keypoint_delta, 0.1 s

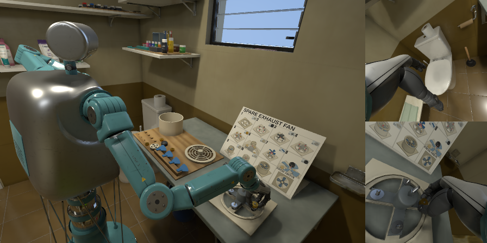R 302 583 521, 0 100 0, 97 0 26, 16, tips 16 32 124, 24 63 125, 6 65 125. L -540 470 1222, 0 100 0, -28 0 -96, 96, tips 15 12 123, 21 -106 124, 4 -106 125. Base. Camera 627, 2 42 91, 100 -4 0

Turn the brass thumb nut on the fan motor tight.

R501499499513500514485500487t500505499i500498499m500496499 L500500500 B500500500
